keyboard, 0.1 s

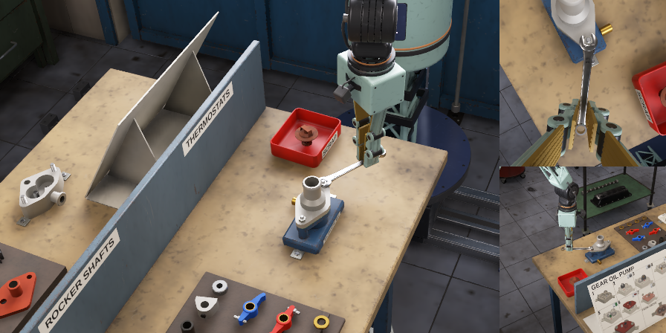R 145 1200 1294, -1 100 2, -48 -3 88, 13. Camera 1296, -6 68 73, 100 9 0

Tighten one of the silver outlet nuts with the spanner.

> d4 s13 e7 x13
